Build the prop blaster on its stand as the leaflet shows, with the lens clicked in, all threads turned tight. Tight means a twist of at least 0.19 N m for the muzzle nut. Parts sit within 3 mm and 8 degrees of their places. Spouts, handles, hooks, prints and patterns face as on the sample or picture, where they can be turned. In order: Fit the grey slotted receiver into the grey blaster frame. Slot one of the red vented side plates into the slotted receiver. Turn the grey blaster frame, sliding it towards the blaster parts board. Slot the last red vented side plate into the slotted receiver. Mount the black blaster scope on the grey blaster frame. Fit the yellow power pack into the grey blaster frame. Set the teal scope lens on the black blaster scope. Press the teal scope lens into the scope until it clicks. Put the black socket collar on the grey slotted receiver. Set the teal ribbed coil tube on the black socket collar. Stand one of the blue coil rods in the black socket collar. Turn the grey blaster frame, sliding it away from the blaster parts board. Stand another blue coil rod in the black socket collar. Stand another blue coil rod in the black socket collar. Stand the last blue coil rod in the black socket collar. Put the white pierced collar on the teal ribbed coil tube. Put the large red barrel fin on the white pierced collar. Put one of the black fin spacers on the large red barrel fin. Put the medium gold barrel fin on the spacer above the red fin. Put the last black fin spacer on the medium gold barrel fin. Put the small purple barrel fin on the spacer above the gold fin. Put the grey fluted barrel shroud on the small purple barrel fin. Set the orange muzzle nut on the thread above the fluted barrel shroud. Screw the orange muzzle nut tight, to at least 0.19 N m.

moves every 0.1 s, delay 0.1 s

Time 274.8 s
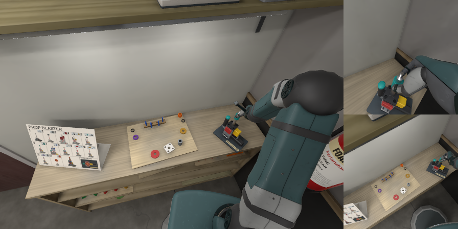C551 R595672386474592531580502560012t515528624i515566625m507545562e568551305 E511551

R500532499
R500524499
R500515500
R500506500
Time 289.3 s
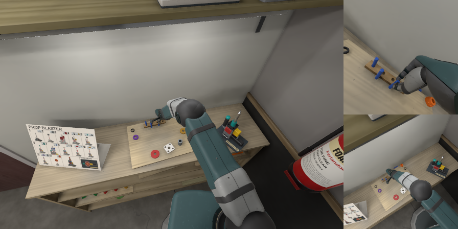C551 R472712407490599497474500597002t515533625i516556627m506544574e512594328 E511551

Rt501514495i502488494
Ri502489496m500500497
Rm500500497
Ri502488496m500500497
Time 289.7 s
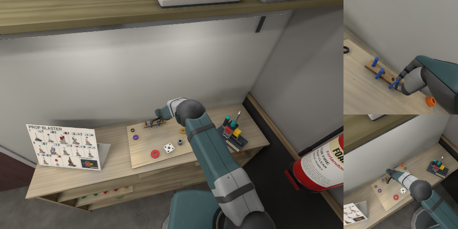C551 R472712407490599497474500597000t515534624i517555625m506544571e512594328 E511551

Rt502511497i502487495m500500497
hold
Rm500500497
hold
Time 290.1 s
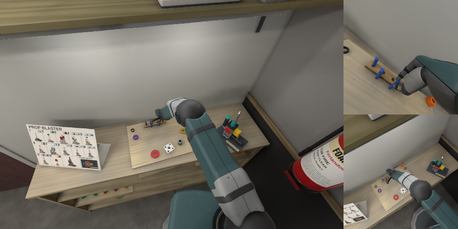C551 R472712407490599497474500597000t515534624i518555626m506544567e511594328 E511551

R501496499t503512496m500500497
R502488499
R508482498500501500500
R517481495500503501500m500501498
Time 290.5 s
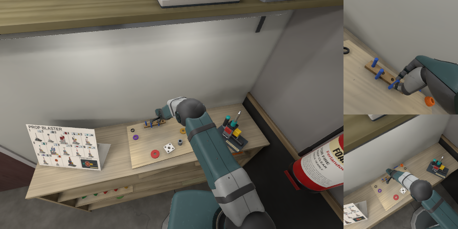C551 R473710407490599497474500597000t515534624i518554626m506544564e512592327 E511551

R530482491500505501500
R543482488501506500500
R553482485500507500500
R559481483500509500500
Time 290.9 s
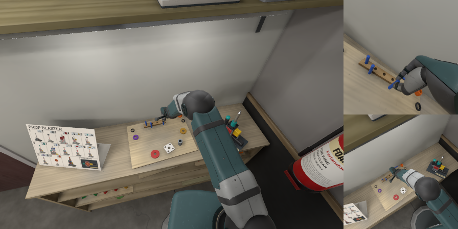C551 R485702404489599499480499598000t515534624i518555626m506545562e518581326 E511551

R561482483500510500500
R562482483500511500500
R563482483499511500500
R564482482499511499500
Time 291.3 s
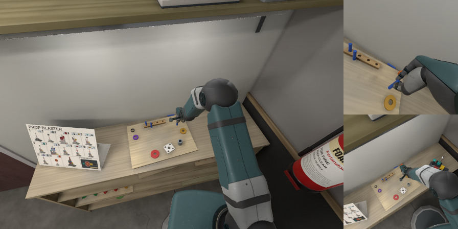C551 R509694396489599501495498600000t515534624i518555626m506545562e530568322 E511551

R564482483500512499500
R564483483500513500500
R564483483500513500500
R564483482499513499500
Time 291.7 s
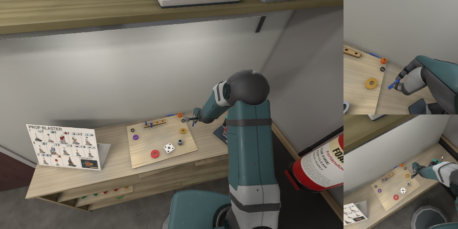C551 R535687389489599503512498599000t515534624i518555626m506545562e542558316 E511551

R564482482499513499500t504512496
R564482482500514500500
R564482482500514500500
R565482482500514499500
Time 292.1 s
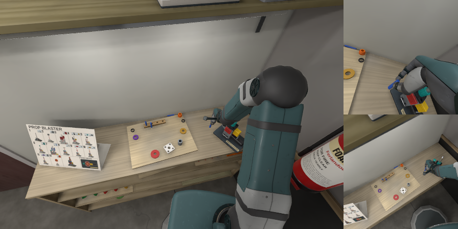C551 R561679381490599505531498595000t516534624i518555626m506545562e554550308 E511551

R565483484500514499500
R563486487500513500500
R556491494500511500500
R546498504500508499500
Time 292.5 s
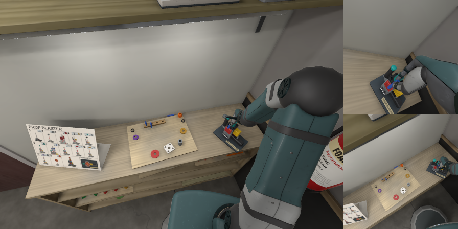C551 R587672375491599508550498587000t518534624i518555626m506545562e563546301 E511551

R532506515500504499500
R519513524t500510497i500489496
R510515526501500499500t500506499i500493498
R505513521t500505499i500494498m500500501
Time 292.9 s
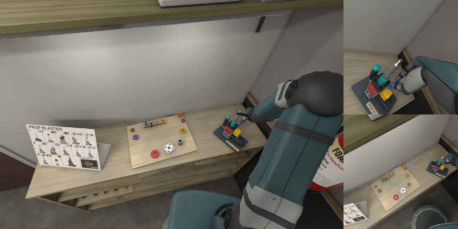C551 R600674380492599508556498583000t518534624i517555626m506545562e569551304 E511551

R503508513501499500500t500505499i501494498
R501503505m500500502
hold
Ri501495498
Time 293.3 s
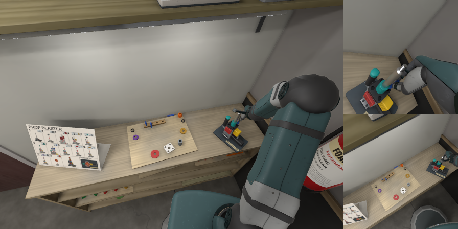C551 R602678386492599509555497583002t517533624i516555626m507545563e571556308 E511551

Rm500500501
hold
hold
R500506500500499499500
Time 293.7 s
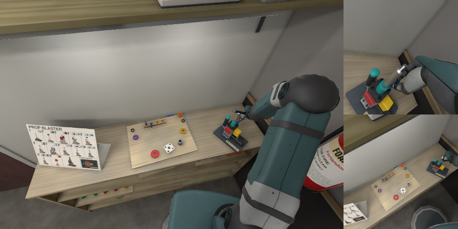C551 R602678386492599509555497583002t517534624i516555626m507545565e571556308 E511551

R501512500499498499500t499506498
R501513500
R501510500
R500505500
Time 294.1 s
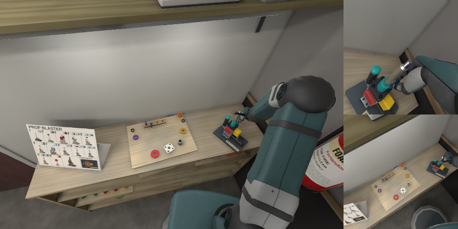C551 R602682386493599508554497584001t517534624i516555626m507545565e572558310 E511551

hold
R500500500
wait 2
Rt499502499i500497499
Rt501500500i500499500
